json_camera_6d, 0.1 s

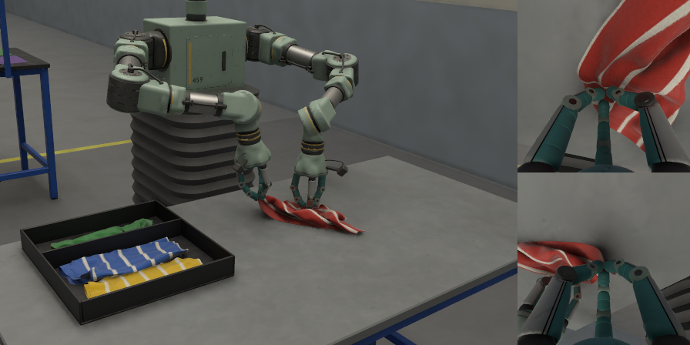R 1 55 1587, 16 90 41, -62 -23 75, 3, tips 0 -9 146, 8 5 146, -9 5 147. L 136 86 1650, -3 94 34, 0 34 -94, 8, tips 0 13 147, 5 -3 148, -15 -8 147. Base. Camera 655, 4 -94 -34
{"right": {"position": [0.001, 0.055, 1.587], "rotation": [-0.773, 0.369, -0.517, -0.615, -0.234, 0.753], "gripper": 0.003, "thumb": [0.000, -0.009, 0.146], "index": [0.008, 0.005, 0.146], "middle": [-0.009, 0.005, 0.147]}, "left": {"position": [0.136, 0.086, 1.650], "rotation": [0.999, 0.030, 0.015, 0.004, 0.337, -0.941], "gripper": 0.008, "thumb": [0.000, 0.013, 0.147], "index": [0.005, -0.003, 0.148], "middle": [-0.015, -0.008, 0.147]}, "base": [0.000, 0.000, 0.000]}

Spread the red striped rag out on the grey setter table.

{"right": {"position": [0.001, 0.055, 1.586], "rotation": [-0.773, 0.369, -0.516, -0.615, -0.234, 0.753], "gripper": 0.030, "thumb": [0.000, 0.017, 0.130], "index": [-0.024, -0.014, 0.120], "middle": [0.023, -0.013, 0.120]}, "left": {"position": [0.135, 0.089, 1.651], "rotation": [0.999, 0.031, 0.015, 0.003, 0.340, -0.940], "gripper": 0.008, "thumb": [0.000, -0.010, 0.134], "index": [-0.020, 0.012, 0.124], "middle": [0.013, 0.007, 0.127]}, "base": [0.000, 0.000, 0.000]}
